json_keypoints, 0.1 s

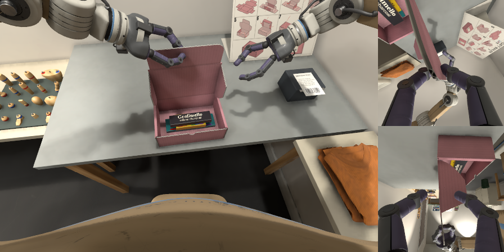R 508 -164 192, -10 76 -64, -99 -13 0, 44, tips 0 -31 145, 0 30 146. L 473 21 278, 31 -75 -58, 90 5 42, 0, tips 0 6 146, 0 -8 146. Base. Head 0 60. Camera 89 -1 565, 50 0 -87, 0 -100 0
{"right": {"points": [520.4, -254.7, 268.7, 540.2, -159.4, 191.6, 476.3, -167.7, 191.7], "thumb": [0.0, -30.8, 145.4], "index": [0.0, 30.2, 146.3]}, "left": {"points": [434.8, 111.4, 347.9, 481.7, 21.6, 282.7, 463.6, 20.6, 274.2], "thumb": [0.0, 6.1, 145.8], "index": [0.0, -8.3, 145.5]}, "base": [0.0, 0.0, 0.000], "head": [0.000, 1.046]}

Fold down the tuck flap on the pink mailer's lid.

{"right": {"points": [520.5, -254.6, 268.8, 540.1, -159.3, 191.6, 476.6, -167.6, 191.8], "thumb": [0.0, -30.7, 145.4], "index": [0.0, 29.9, 146.3]}, "left": {"points": [420.9, 110.2, 340.8, 475.7, 21.1, 281.1, 459.0, 20.6, 270.0], "thumb": [0.0, -6.1, 139.5], "index": [0.0, 9.3, 136.9]}, "head": [0.000, 1.044]}
